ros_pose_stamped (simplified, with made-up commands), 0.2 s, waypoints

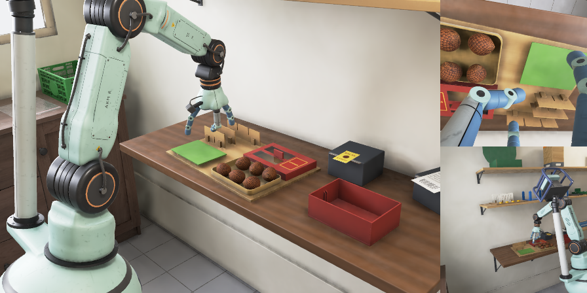R 435 103 129, 8 8 -99, 37 92 10, 99, tips 0 9 135, 71 41 147, -71 41 147. Base. Camera -412 -925 675, 59 70 -41, 75 -66 -5
pose: {position: {x: 0.4346, y: 0.1028, z: 0.1290}, orientation: {x: 0.192, y: 0.980, z: 0.045, w: 0.031}}
gripper: {position: 0.0986}
thumb: {thumb_x: 0.0000, thumb_y: 0.0086, thumb_z: 0.1348}
index: {index_x: 0.0707, index_y: 0.0408, index_z: 0.1467}
middle: {middle_x: -0.0707, middle_y: 0.0408, middle_z: 0.1467}
base: {forward: 0.0000, left: 0.0000, turn_left: 0.000}

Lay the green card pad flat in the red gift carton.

pose: {position: {x: 0.4385, y: 0.1158, z: 0.1138}, orientation: {x: 0.118, y: 0.992, z: 0.027, w: 0.016}}
gripper: {position: 0.0992}
thumb: {thumb_x: 0.0000, thumb_y: 0.0087, thumb_z: 0.1357}
base: {forward: -0.0001, left: -0.0003, turn_left: 0.000}
